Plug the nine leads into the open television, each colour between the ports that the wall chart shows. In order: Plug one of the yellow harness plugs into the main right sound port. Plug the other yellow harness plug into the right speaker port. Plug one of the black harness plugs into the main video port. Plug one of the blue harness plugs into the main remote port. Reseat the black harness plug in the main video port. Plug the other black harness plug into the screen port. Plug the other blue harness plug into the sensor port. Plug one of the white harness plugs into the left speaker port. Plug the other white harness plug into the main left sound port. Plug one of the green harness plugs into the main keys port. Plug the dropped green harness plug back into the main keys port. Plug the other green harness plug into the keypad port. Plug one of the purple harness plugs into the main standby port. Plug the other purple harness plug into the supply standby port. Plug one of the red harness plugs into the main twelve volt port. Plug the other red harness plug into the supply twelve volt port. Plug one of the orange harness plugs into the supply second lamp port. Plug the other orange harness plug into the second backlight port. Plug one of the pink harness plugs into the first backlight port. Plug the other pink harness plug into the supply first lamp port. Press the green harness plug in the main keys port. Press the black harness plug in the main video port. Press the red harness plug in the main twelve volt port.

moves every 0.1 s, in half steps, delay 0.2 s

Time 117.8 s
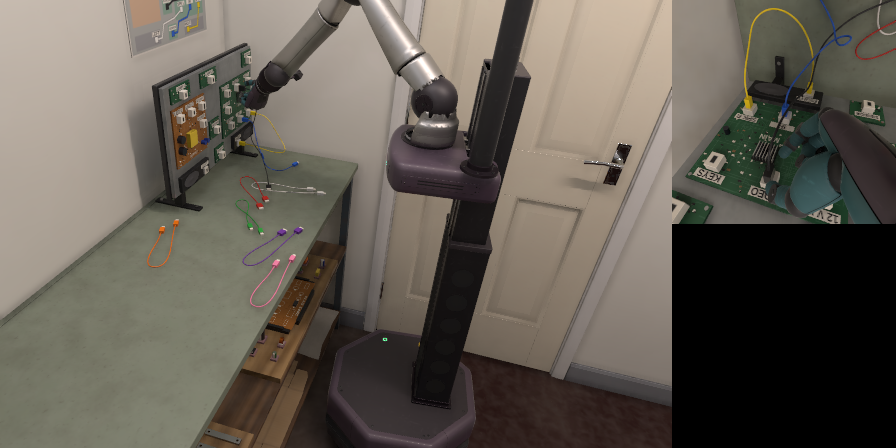C533 R434637661438500578500600500017t515524624i515569625m506543574r490541566l478539559e516543593

Rt500504500i500495500
R501496502i500495500
Rt500503500i501495500
Rt500499500i501495500
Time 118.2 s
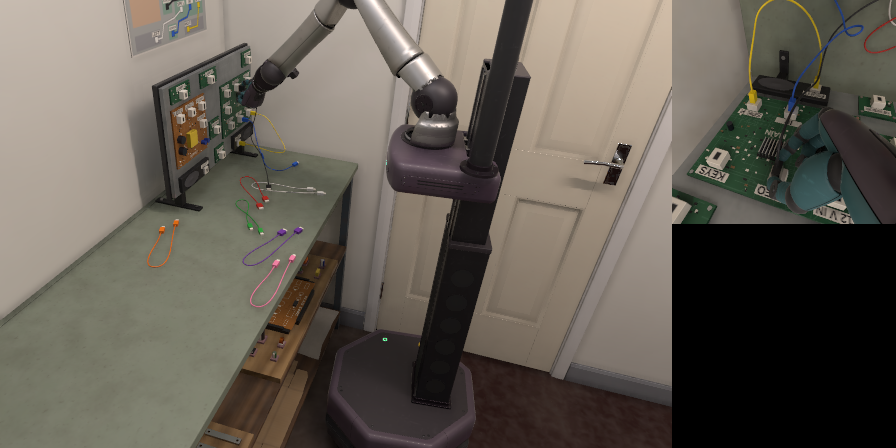C533 R431636663438500578500600500008t515530624i515563626m506543574r490541566l478539559e515545593

Rt500504499i501494498r500500499
Rt501515496i502484494m500500497r500500497l501500498
Rt502524491i504476489
Rt503525490i505475488m500500497r500500497l501501497
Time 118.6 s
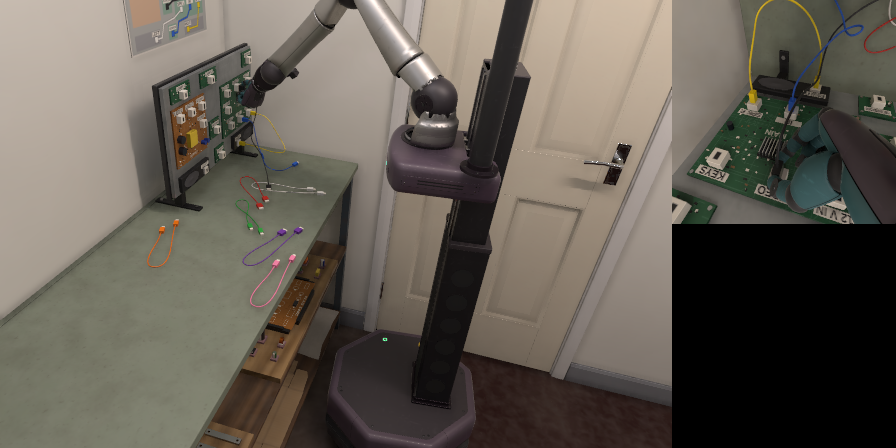C533 R431636663438500578500600500006t515531624i516560626m506543574r490541566l478539559e515544593

Rt503525490i505474488m500500497r500500497
Rm500500497l500500498
Rm500500497r500500497l500500498
Rm500500497r500500497l500500498
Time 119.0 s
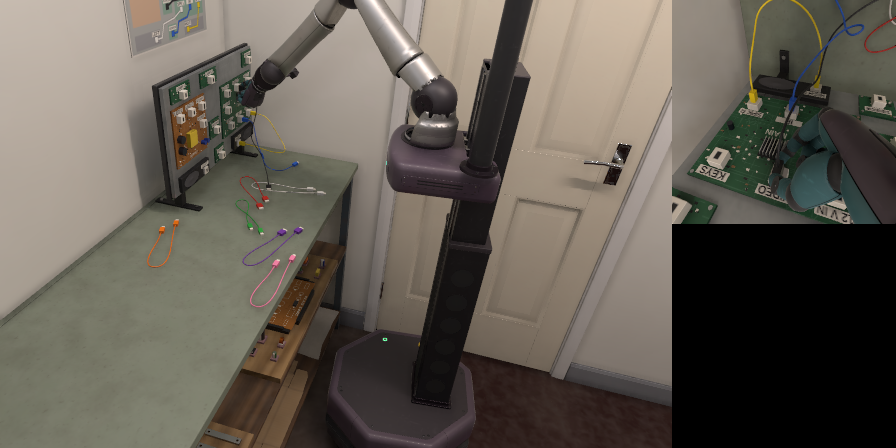C533 R431636664438500578500600500004t515533624i516560625m506544570r490541562l479540556e515544594

hold
Rm500500497r500501497l500501498
R504498499
Rm500500497l500501498
Rm500500497r499501498l500501498
hold
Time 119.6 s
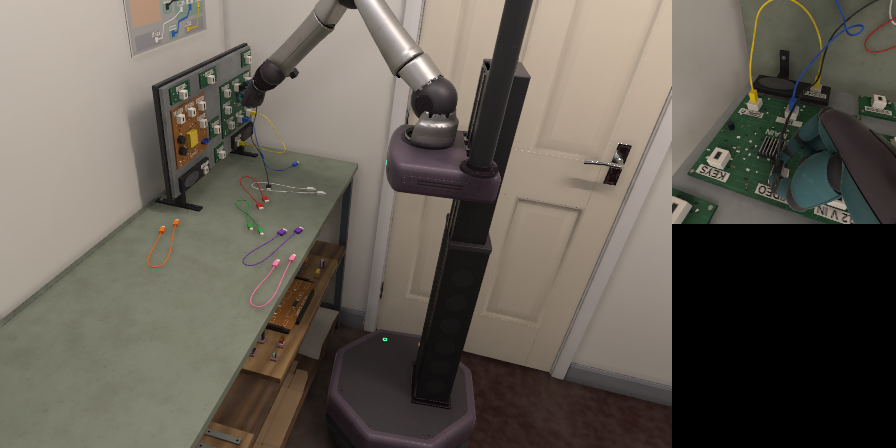C533 R431636664438500578500600500004t515533624i516560625m507544565r491541557l478541552e515544594

hold
R508498498m500501499r500501499
R512498498
R516498497
R520498496
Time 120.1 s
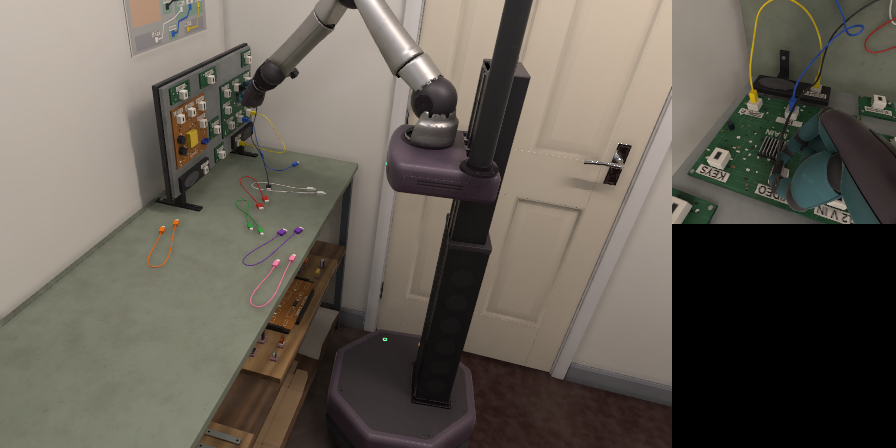C533 R432636664438500578500600500004t514533624i516560625m507545562r490543556l478542551e516544594

R522500496
R524500495
R524500495
R519498492
